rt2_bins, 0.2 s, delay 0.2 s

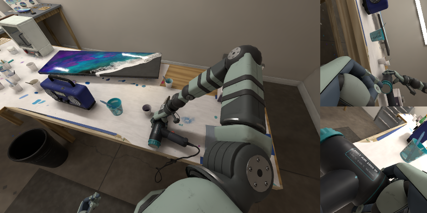R 397 -298 903, -20 13 -97, 73 68 -6, 59, tips 15 5 104, 18 82 106, 3 71 105, -12 67 104. L 282 88 954, -7 -91 42, -86 27 44, 0, tips 18 -37 68, 14 -40 105, 5 -37 62, -9 -34 55. Base. Head -38 52. Camera 101 -87 1556, 49 -36 -79, -62 -79 -2

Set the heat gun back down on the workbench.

0 128 128 128 128 128 128 116 128 128 128 128 128 128 128 128 128 128 128 128 128 128 128 128 128 128 255 128 128 128 128 128 128 128 128 128 128 128 128 128 128 128 128 128
